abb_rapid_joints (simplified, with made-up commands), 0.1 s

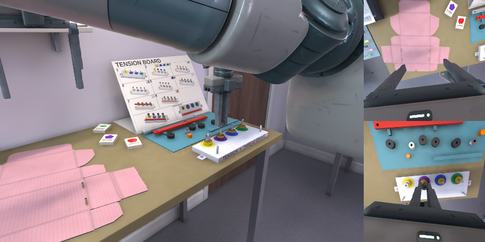R joints 86 24 -93 125 -96 88 -72, 444 -47 80, 0 0 -100, -13 -99 0, 17. L joints 137 74 -123 113 106 -98 36, 471 474 270, 0 0 -100, 0 -100 0, 128. Torso joints 673. Base. Camera -106 539 380, 75 -56 -35, -60 -80 0
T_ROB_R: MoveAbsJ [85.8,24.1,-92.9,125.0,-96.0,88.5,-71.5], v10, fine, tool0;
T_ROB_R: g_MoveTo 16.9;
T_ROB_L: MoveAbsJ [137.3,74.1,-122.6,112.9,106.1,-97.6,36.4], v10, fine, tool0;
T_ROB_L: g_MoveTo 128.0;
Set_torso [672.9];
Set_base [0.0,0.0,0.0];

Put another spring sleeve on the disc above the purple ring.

T_ROB_R: MoveAbsJ [85.4,24.0,-93.3,124.9,-96.5,88.3,-71.4], v20, fine, tool0;
T_ROB_R: g_MoveTo 15.9;
